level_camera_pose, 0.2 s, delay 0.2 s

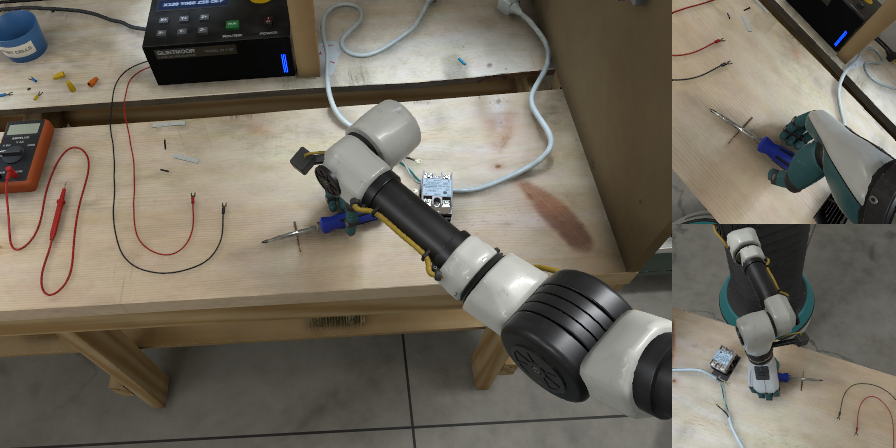R -31 746 485, -5 94 -33, -35 29 89, 48, tips 15 14 124, 21 79 125, 4 76 125, -12 76 122, -28 78 109. Camera 770, -5 85 53, 100 6 0
R492687371495594467465529589048t500500500i500500500m500500500r500500500l500500500

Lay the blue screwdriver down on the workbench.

R493675370495594466465530589049i500499500m500504501r500503500l501503500
